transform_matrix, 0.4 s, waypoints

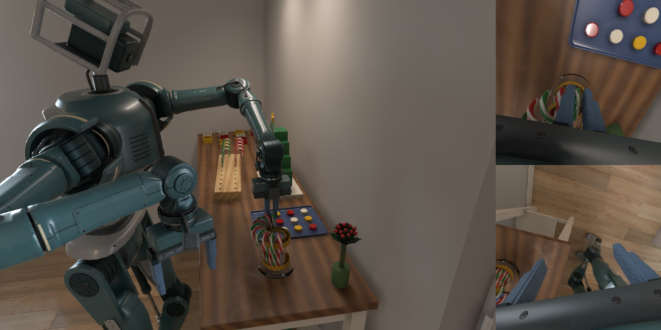R 301 -344 240, 0 0 -100, -77 -64 0, 96. L 467 28 141, 1 0 -100, 98 21 1, 12. Base. Camera 458 -819 679, -6 91 -40, 100 6 -3
right matrix: 0.642 -0.767 0.005 0.301 -0.767 -0.642 0.001 -0.344 0.002 -0.004 -1.000 0.240; gripper: 0.096
left matrix: -0.208 0.978 0.009 0.467 0.978 0.208 0.002 0.028 0.000 0.009 -1.000 0.141; gripper: 0.012
base: 0.000 0.000 0.000

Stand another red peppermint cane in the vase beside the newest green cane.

right matrix: 0.642 -0.767 0.005 0.302 -0.767 -0.642 0.000 -0.345 0.003 -0.004 -1.000 0.240
left matrix: -0.208 0.978 0.009 0.468 0.978 0.208 0.003 0.029 0.001 0.009 -1.000 0.151; gripper: 0.023
